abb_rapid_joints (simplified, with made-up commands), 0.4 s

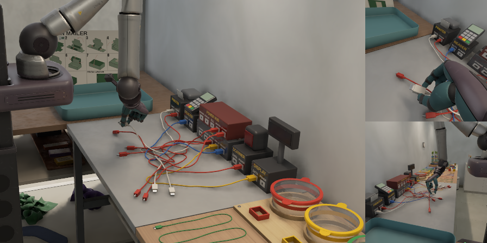R joints 2 57 -14 126 -72 -56 39, 372 68 91, -22 36 -91, 85 52 0, 6, tips 16 32 124, 16 60 126, 7 45 63, -11 42 56, -22 42 51. Torso joints 811. Base. Camera -230 -1652 799, 41 84 -36, 91 -42 4
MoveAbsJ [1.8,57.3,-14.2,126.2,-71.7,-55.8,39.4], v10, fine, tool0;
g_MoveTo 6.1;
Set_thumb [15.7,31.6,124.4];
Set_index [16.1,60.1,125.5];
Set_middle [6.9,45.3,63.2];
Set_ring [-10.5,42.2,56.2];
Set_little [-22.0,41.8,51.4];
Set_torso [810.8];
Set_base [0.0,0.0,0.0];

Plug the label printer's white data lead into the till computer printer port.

MoveAbsJ [1.2,50.4,-13.7,131.7,-55.1,-52.7,45.0], v150, fine, tool0;
g_MoveTo 0.0;
Set_thumb [16.5,39.6,122.4];
Set_index [17.1,52.6,123.3];
Set_middle [6.8,45.3,63.1];
Set_ring [-10.7,42.4,56.0];
Set_little [-21.6,41.8,51.4];
Set_base [0.2,0.0,0.0];
